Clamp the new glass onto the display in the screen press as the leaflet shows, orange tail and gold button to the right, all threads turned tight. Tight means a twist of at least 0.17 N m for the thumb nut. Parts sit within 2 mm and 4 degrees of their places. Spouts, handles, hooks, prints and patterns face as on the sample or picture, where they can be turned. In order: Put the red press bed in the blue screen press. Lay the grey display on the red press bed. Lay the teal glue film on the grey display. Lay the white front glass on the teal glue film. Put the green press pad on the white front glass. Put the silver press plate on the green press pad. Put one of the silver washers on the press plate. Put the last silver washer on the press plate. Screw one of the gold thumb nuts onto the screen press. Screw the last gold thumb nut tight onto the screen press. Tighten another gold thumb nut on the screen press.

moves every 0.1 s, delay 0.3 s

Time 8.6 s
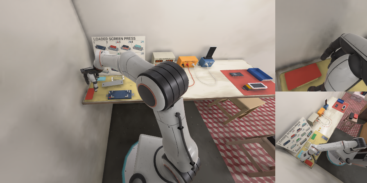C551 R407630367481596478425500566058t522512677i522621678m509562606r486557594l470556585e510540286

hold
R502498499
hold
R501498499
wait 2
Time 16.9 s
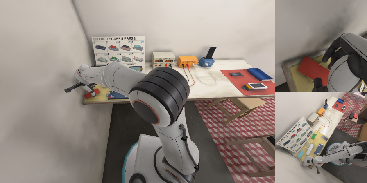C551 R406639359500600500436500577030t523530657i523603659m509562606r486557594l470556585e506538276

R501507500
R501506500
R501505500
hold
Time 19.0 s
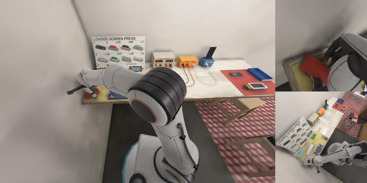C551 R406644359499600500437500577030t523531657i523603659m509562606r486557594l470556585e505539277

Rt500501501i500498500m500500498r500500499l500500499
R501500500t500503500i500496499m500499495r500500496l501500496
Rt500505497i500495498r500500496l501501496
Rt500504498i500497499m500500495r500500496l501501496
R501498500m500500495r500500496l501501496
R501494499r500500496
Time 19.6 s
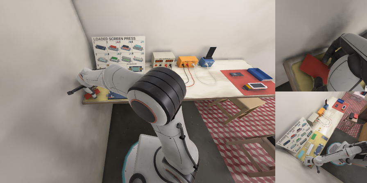C551 R406644359500600500437500577026t523533656i523599657m509562604r486557592l470556584e505539277

R501489499500501500500m500500496r500501496l500501497
R502480499500503499500m500501496r500501497l500501497
R506472499500506499500
R517467499500510499500i501496498m500501498r499502498
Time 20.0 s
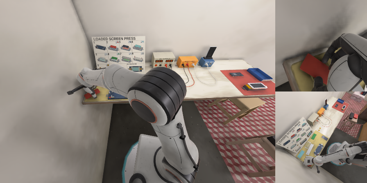C551 R406644359500600500437500577026t523533655i523600657m509561598r486557588l470557579e505538277

R531468499499513499500
R543478499499514498500
R549490498499513498500
R552497498498513498500
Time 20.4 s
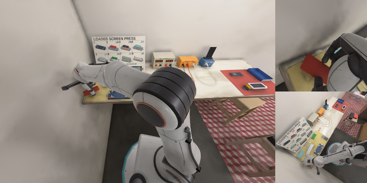C551 R409633358501600500444501583027t523533655i523600657m509562593r486558584l470558576e509536273

R552499499498514498500
R552500499498514497500
R552501498498513497500
R551504498499513497500
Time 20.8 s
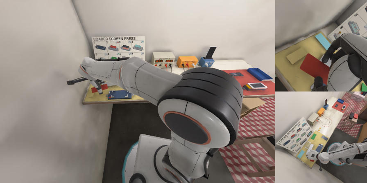C551 R429627358501600498462503593027t523533655i524600656m509563593r486559583l470558575e521531266

R548508499499513497500
R536515499498511498500
R524520499498509498500
R512519500
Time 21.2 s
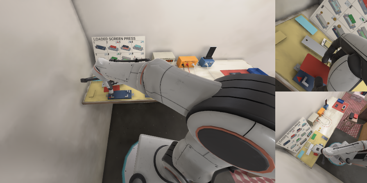C551 R451628357502600495482505598027t523533655i524600656m509563593r486559583l470558575e530528259

R504514500
R502508499
hold
hold
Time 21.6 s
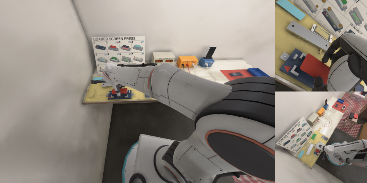C551 R462635357503600493495507600027t523533655i524600656m509563593r486559583l470558575e531528258

hold
R497502498501500499500
R495506496501500498500
R496506496
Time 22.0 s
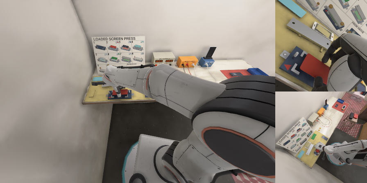C551 R462637357504600493495507600027t523533655i524600656m509563593r486559583l470558575e531528259

R499503498
R500501500
R499500500
R500500500500500502500
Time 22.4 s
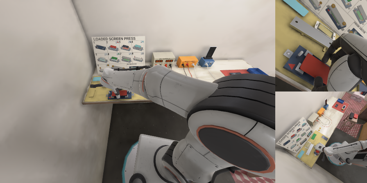C551 R461639355506600494495507600027t523533655i524600656m509563593r486559583l470558575e529528260

R501500499500500504500
R502500500
R501500501501500501500
R501501500504500500500
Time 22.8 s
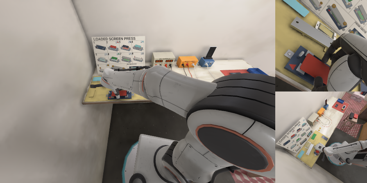C551 R460640356505600494495507600027t523533655i524600656m509563593r486559583l470558575e529529260

R501503498507500500500
R501503498506500501500
R501503498
R501503499
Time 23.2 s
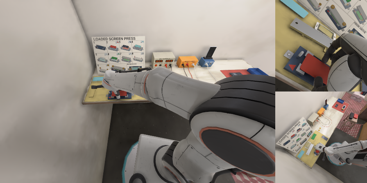C551 R460640356502600497495503600027t523533655i524600656m509563593r486559583l470558575e530528259

hold
hold
hold
hold
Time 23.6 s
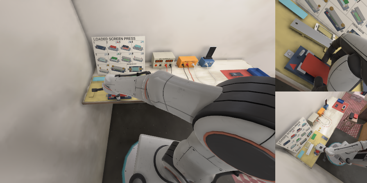C551 R460641356501600501495499600027t523533655i524600656m509563593r486559583l470558575e531528258

Rt500502500i500497499
Rt500501500i500499500
Rt500499500i500501500
Rt500498500i500501501
Rt500497500i500502503
Rt499497502i499502502m500500503r500499502l500499502
hold
R501499500
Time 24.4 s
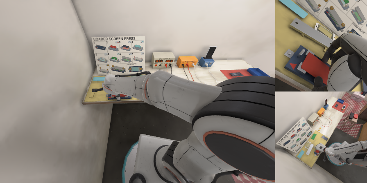C551 R460642356501600501495499600028t523533655i524601656m509563593r486559583l470558575e531528258

Rt500500501m500499504r500500503l501500502
R501498500t500501500m500499506r500498504l501498504
R501497500m500499507r500498504l501499506
R501494499m500500505r500499504l501498504
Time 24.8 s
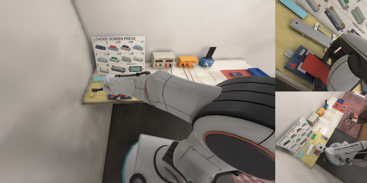C551 R460642356502600501495499600032t522529657i523603659m509563596r486558585l469557577e531528258

R501491499m500500503r500500503l501500503
R500483499m500500502r500500503
R500477500r500501502
R501476500r500501502l500500501
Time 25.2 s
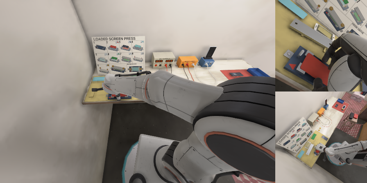C551 R461641356502600501495499600030t522530657i523603659m509561603r486556590l470555583e531528258

R502480499
R501487499
hold
hold
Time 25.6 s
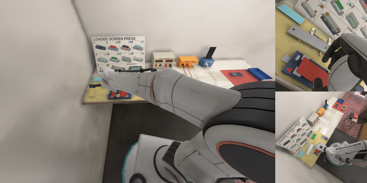C551 R460632356501600501495499600030t522530657i523603659m509561605r486557593l470555584e534528255

hold
hold
hold
R501502500
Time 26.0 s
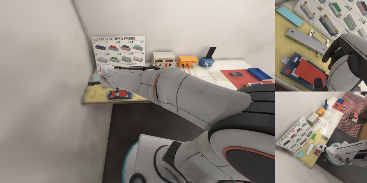C551 R460629356502600501495499600030t522530657i523603659m509561605r486557594l470555585e535528254

R501506500500500502500
R501510500500500503500
R501511500499500504500
R501514500499500504500
R502516500500500505500
R502513500500501504500
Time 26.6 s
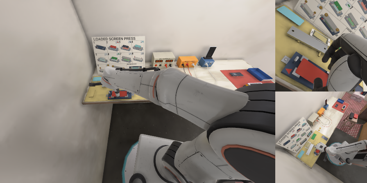C551 R460631356500600501495499600030t522530657i523603659m509561605r486557594l470555585e534528255

R502510500500501503500
R501507500500500502500
R501506499
hold
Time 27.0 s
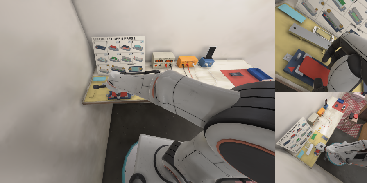C551 R460639356493600500495500600030t522530657i523603659m509561605r486557594l470555585e534528256

hold
hold
R500499500t500501500i500499500
Rt501503499i501497499m500500498r500500498l501501498
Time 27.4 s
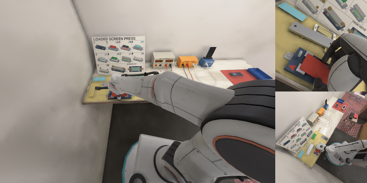C551 R460641356492600500495500600030t522530657i523603659m509561605r486557594l470555585e533528256

Rt501503498i501498498m500500501r499500500l501500500
Rt500501500i500499500m500500501r499500500
R503500500t500501500i500499500m500500498r500500498l500500498
R504500501m500500496r500500496l500500496
R503500500500500498500m500500495r500500496
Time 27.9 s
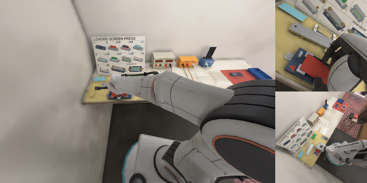C551 R460641356492600500495500600027t523532656i524600657m509561604r486557593l470556584e533528256

R501500500500500497500m500500496r500501496l501501497
R499501500500500495500m500500496l501501497
R499502499500500494500m500501497r500501497
R499501499501500496500
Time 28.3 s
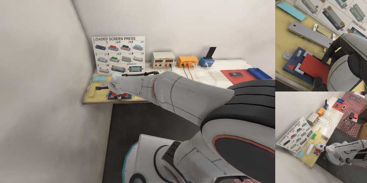C551 R461641356492600500495500600026t523533656i523600658m509561602r486557590l470556581e533528256

Rr500501499
hold
hold
hold
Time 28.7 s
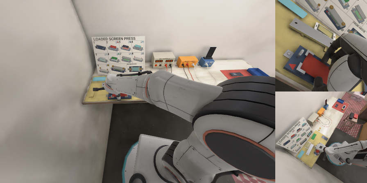C551 R461642356500600500495500600027t523533656i523600658m509562597r486558586l470557578e531528258

Rr500499500
Rt500500501i500500501
R501499500
R501496500
R501493500
R501487499
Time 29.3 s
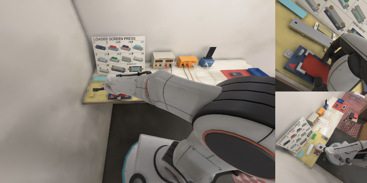C551 R461642356500600500495500600027t523533656i523600658m509562597r486558586l470557578e531528258

R501480499
R501475499
R501476500t500499500i500502500m500500504r500500503l500499502
R501484500t500498500m500499506r500501505l500500504
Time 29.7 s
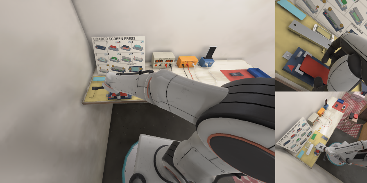C551 R461640356500600500495500600027t523533657i523600658m509562597r486557586l470557578e532528257

Ri499502500m500499506r500500506
R501498500m500500504r500500503l500500502
Rr499499502l500500502
Rm500500502r499500502
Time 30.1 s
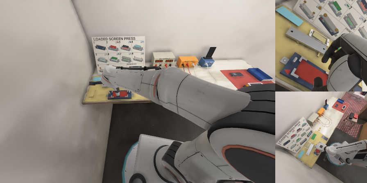C551 R461630356500600501495499600028t523532657i523601659m509562602r486558590l470556581e535528254

R503498500500499500500m500500501l501500502
R508494500500498500500r500500501
R514492501500495500500l501499501
R519493502500490500500
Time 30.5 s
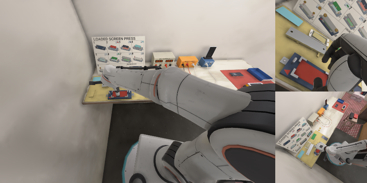C551 R461630356500600500495500600029t523531657i523602658m509562605r486557593l469556583e535528254

R522496502500486500500
R524498502500483500500
R523498502500483500500
R522499503500485500500
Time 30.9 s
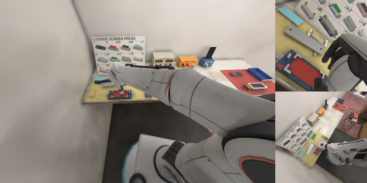C551 R467627357500600500484500599029t523531657i523602658m509562605r486557594l470555585e538527251

R521499502500486500500
R521499502500486500500
R520499502500486500500
R520500502500486500500
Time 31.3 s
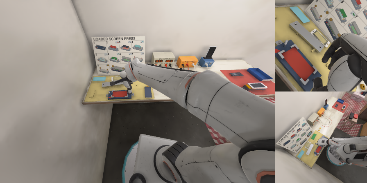C551 R477627358500600500460500592029t523531657i523602658m509562605r486557594l470555585e542528245

R522500502500485500500
R523500502499484500500
R524499503499483500500
R525499503500482500500
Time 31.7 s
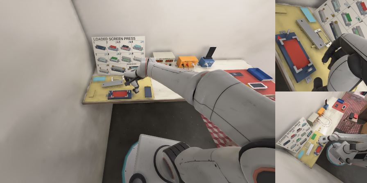C551 R485627359500600500441500581029t523531657i523602658m509562605r486557594l470555585e541528244

R526500503500481499500
R526500503500481499500
R526501503499482499500
R526502503499482499500
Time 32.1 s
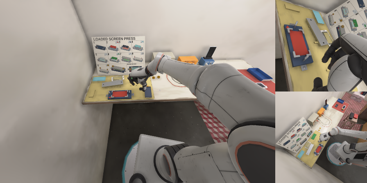C551 R494627360499600500425499566030t523531657i523602658m509562605r486557594l470555585e539528247

R526504503499481499500
R525507502499481499500
R523511502499481499500
R520515502499482499500
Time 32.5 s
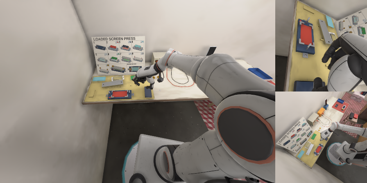C551 R506627362499600501408499539030t523531657i523602658m509562605r486557594l470555585e538528255

R514517501499484499500
R508517500499487499500
R504516499499492499500
R502514499499497499500
